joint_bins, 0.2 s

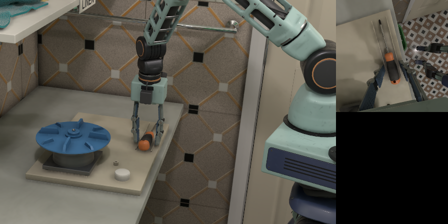R joints -21 50 -33 105 38 34 38, 515 -53 46, 2 -7 -100, -95 -31 0, 52. Torso joints 424. Base. Camera -207 1276 752, 41 -83 -38, -88 -47 7

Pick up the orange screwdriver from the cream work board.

128 128 128 128 128 128 128 21 128 128 128 128
